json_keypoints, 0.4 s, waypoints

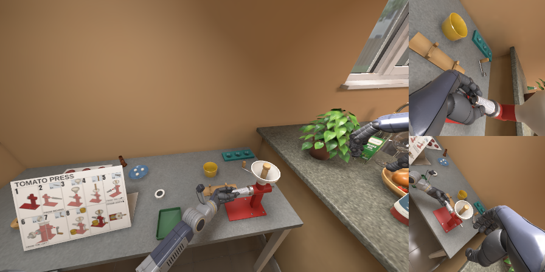R 404 -364 506, 0 0 -100, 76 65 0, 42, tips 15 18 124, 21 76 125, 4 75 126, -12 76 122, -28 78 109. L 533 -94 154, 30 -95 1, -83 -25 50, 18, tips 15 -32 124, 21 -64 125, 3 -65 125, -13 -60 122, -28 -61 110. Base. Camera 122 8 723, 84 9 -54, 11 -99 0
{"right": {"points": [403.8, -363.8, 625.7, 379.9, -383.7, 505.7, 427.4, -343.4, 505.7], "thumb": [15.1, 18.1, 124.5], "index": [20.7, 75.6, 125.3], "middle": [3.5, 75.3, 125.7], "ring": [-12.2, 76.0, 121.6], "little": [-28.0, 77.7, 109.3]}, "left": {"points": [497.0, 20.8, 153.2, 517.2, -98.5, 163.6, 548.4, -88.9, 144.7], "thumb": [14.6, -32.1, 124.3], "index": [21.2, -64.2, 125.4], "middle": [3.5, -65.5, 125.4], "ring": [-12.6, -59.6, 122.1], "little": [-28.0, -61.4, 109.6]}, "base": [0.0, 0.0, 0.000]}

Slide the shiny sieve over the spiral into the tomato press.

{"right": {"points": [403.6, -363.9, 625.7, 379.8, -383.8, 505.7, 427.2, -343.5, 505.7], "thumb": [15.2, 17.8, 124.4], "index": [20.7, 76.3, 125.3], "middle": [3.5, 75.8, 125.6], "ring": [-12.1, 75.2, 121.3], "little": [-27.9, 77.9, 109.3]}, "left": {"points": [496.9, 20.5, 153.2, 511.4, -100.6, 167.1, 553.9, -87.5, 141.3], "thumb": [14.5, -22.2, 124.3], "index": [21.2, -73.4, 125.5], "middle": [4.0, -75.1, 125.6], "ring": [-12.6, -70.4, 122.1], "little": [-28.6, -73.3, 109.6]}, "base": [0.0, -0.1, 0.000]}
